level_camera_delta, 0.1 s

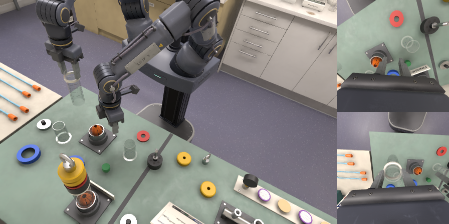R -300 532 626, 0 100 0, 93 0 -36, 49. L -123 624 464, 0 100 0, 50 0 -87, 33. Camera 762, 9 74 66, 99 -12 0

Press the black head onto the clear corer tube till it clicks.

R533480458500500500488 L551491480500486500496
